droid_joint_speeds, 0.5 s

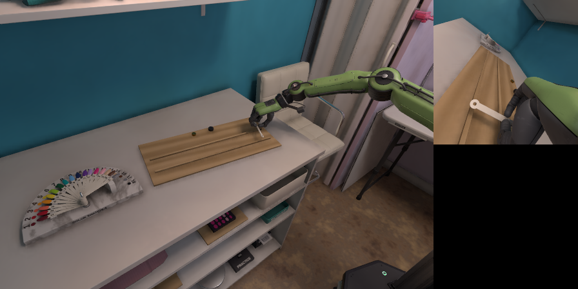R joints -41 105 53 29 107, 489 -703 42, 25 -9 -96, 96 -11 26, 0, tips 17 35 107, 19 55 108, 6 44 70, -10 40 62. Torso joints 554. Base. Camera 939 68 659, -26 -72 -64, -95 30 4

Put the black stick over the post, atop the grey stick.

[0.56, -0.40, 0.55, -1.03, -0.39, 1.00, 0.000, 0.000, 0.000, 0.000, 0.000, 0.000, 0.000, 0.000, 0.000, 0.000, 0.000, 0.000, -0.001, 0.000, 0.000, 0.000]
